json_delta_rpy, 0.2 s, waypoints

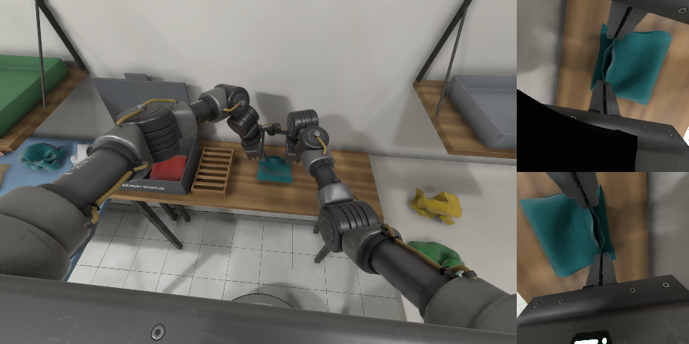R 650 -51 30, 13 9 -99, 99 0 13, 3. L 650 41 33, 12 -30 -95, -99 0 -13, 3. Base. Head 6 54. Camera 122 7 680, 58 6 -81, 10 -99 0

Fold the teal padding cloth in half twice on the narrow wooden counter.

{"right": {"position": {"x": 1.1, "y": 0.2, "z": -2.8}, "rotation": {"roll": -0.1, "pitch": 0.4, "yaw": 0.0}, "grip": 0.00}, "left": {"position": {"x": 2.5, "y": -0.1, "z": -3.2}, "rotation": {"roll": 0.1, "pitch": 0.3, "yaw": 0.5}}, "base": {"forward": -0.1, "left": 0.0, "turn_left": 0.0}}
